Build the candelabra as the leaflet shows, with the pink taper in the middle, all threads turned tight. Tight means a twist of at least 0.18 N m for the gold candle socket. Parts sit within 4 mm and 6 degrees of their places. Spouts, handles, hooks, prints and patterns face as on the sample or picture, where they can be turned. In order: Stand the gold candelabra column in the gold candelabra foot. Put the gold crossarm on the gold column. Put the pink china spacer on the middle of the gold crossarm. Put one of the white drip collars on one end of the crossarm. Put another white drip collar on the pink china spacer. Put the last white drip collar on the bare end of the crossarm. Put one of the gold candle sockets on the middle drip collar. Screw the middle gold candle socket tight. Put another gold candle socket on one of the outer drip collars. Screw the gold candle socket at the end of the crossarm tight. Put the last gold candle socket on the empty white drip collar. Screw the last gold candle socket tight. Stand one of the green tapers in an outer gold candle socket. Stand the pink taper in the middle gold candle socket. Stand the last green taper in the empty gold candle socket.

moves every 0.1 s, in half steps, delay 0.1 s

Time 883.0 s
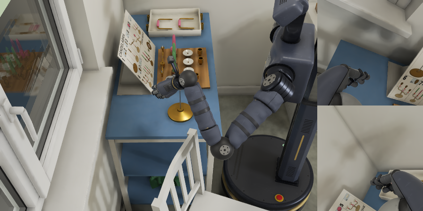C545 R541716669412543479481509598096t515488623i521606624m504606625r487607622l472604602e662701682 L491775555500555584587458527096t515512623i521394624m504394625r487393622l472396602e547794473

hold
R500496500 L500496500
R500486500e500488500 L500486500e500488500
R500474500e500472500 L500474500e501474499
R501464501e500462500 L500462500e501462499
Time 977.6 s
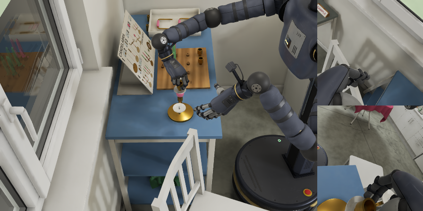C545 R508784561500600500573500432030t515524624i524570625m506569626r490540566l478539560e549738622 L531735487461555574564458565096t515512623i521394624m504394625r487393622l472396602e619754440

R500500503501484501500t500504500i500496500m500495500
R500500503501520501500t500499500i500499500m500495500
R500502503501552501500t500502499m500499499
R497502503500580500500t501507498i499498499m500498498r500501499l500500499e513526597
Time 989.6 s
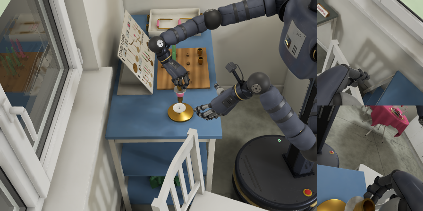C545 R508784561500600499584499446027t515526624i524569625m506567625r490540566l479539559e549735615 L531735486461555574564458565096t515512623i521394624m504394625r487393622l472396602e619754440

R500500503501536501500i500497500m500495500e500510548
R500502503501566501500t500502499i500501500m500499499
R499502504500592500500t501508499i500499500m500498499r500500499
R497500503500606500500t501512498i499497499m499496498r500500497l501500498e527526615
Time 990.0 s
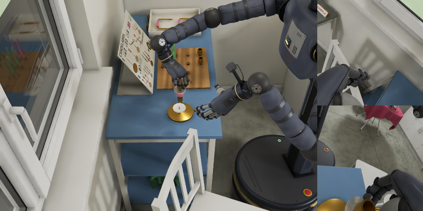C545 R509784561500600501571501429026t515525624i524567625m507564626r490540566l479539559e549737623 L531735486461554574564458565096t515512623i521394624m504394625r487393622l472396602e619754440

R500498503500608500500t502512498i499496499m499494498
R501498501499604501500i499494499m500493498r500500497l501501497
R501498499497596500500r500500497
R501498499497590500500l501500498
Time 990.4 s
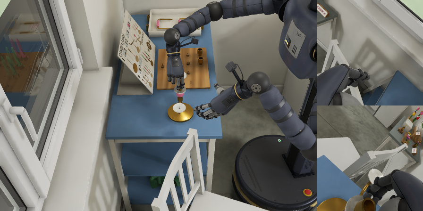C545 R508784561500600502501502400023t514528624i523567625m506564625r490540563l479539557e555741645 L531735487461555574564458565096t515512623i521394624m504394625r487393622l472396602e619754440

R503498500499590501500t502511497r500500497l500500498e520522526
R501498499499590501500
R501498499499594501500r500501497l500500498
R503498497499600501500
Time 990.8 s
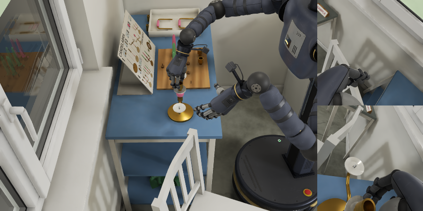C545 R508784562501600501439501421023t514527624i524566625m507564625r490540560l479540554e559744651 L531735487461555574564458565096t515512623i521394624m504394625r487393622l472396602e619754440

R501498496500604500500t503511497r500501498l500501498
R501498496501608501500
R500498494501606501500t502507498i500498499m500497498
R500498494501594501500t500502500i500499500m500499500r500500501l500499501
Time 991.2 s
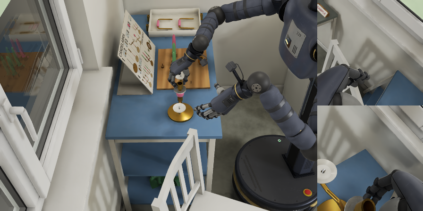C545 R508784562501600500401501486023t513527624i524566625m507563625r490541557l478540552e557749641 L531735487461555574564458565096t515512623i521394624m504394625r487393622l472396602e619754440

R498498496501572501500t500499500i500502500m500502500
R500498497501538501500t502498500i500504500m500503500
R500498497t502498500i500505500m500504500
Rt502496500i500505500m500507500r500500501l501500501
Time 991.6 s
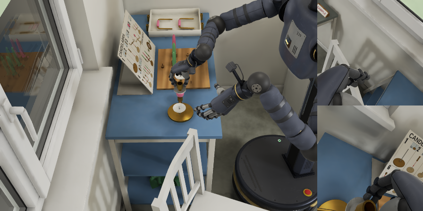C545 R508784561500600500407500537027t512524624i524567625m507566626r490541558l478539553e555752628 L531735487461555574564458565096t515512623i521394624m504394625r487393622l472396602e619754440

R501500501500500500500i500503500r500499504l501500502
R501500501t501498500m500503500
R500500500500490500500t501500500r500500504l500500503
R499500499500464500500r500501504l500500503
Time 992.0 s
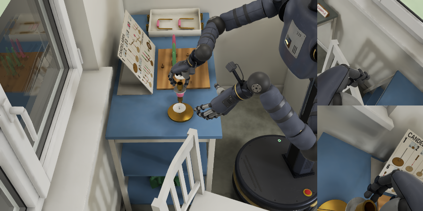C545 R508784561500600500407500537036t514521624i524572625m507572626r490540561l479539555e555752627 L531735487461555574564458565096t515512623i521394624m504394625r487393622l472396602e619754440

R500500500500438500500l500500503e505486561
R500500503500412500500r500500502
R500498503500396500500l500500502
R500498503500392500500
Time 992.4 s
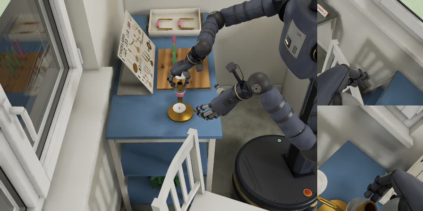C545 R508784561501600501400501495036t515521624i524572625m507572626r490541565l478539558e556750638 L531735487461554574564458565096t515512623i521394624m504394625r487393622l472396602e619754440

R500498500497394500500r500500501e511472560
R500498500497402500500e502464540
R499498501497410500500
R497498500499412499500
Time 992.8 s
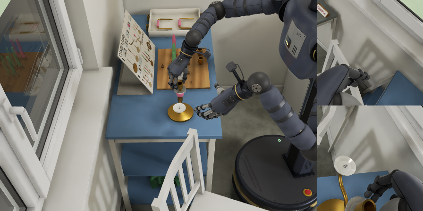C545 R509784561500600501426501432036t515521624i524572625m507572626r490540566l478539560e559744651 L531735487461555574564458565096t515512623i521394624m504394625r487393622l472396602e619754440

R499500499500412500500
R499498499499410501500
R500500500500404500500
R501500499500396500500
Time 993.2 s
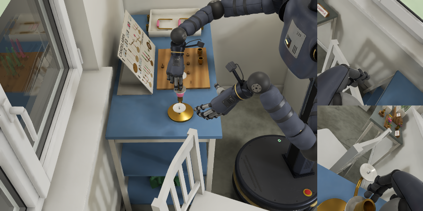C545 R508784561500600501492501400036t515521624i524572625m507572626r490540566l478539560e556742647 L531735487461555574564458565096t515512623i521394624m504394625r487393622l472396602e619754440

R501500499500392500500
R501500499500394500500t500505500i500496500m500494499
R501498499500406500500
R501498499500426500500t500505500i500496500m500495500
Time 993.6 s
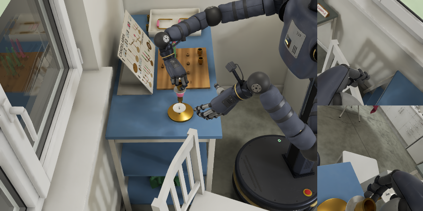C545 R508784561500600500564500423034t515522624i524571625m507571625r490540566l478539560e550739626 L531735487461555574564458565096t515512623i521394624m504394625r487393622l472396602e619754440

R501498501501460501500t500504500i500496500m500496500
R500500503501494501500t500499500i500496500m500496500
R499502504501530501500i500496500m500495500
R497502503501560501500t501505499i500499500m500499500e506520575
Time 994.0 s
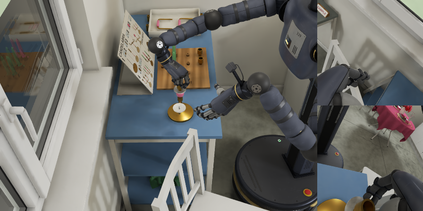C545 R508784561500600500586500448025t515525625i524567625m507565625r490540566l478539560e549735615 L531735486461554574564458565096t515512623i521394624m504394625r487393622l472396602e619754440

R497500503500588500500t501510498i499498499m499497498r500500498l501500498
R497502503500604500500t501513497i499496498m499495497r500500497
R500500503500608500500i499495498l501500497e531522607
R501498501499606501500t501510498m500494498r500500497
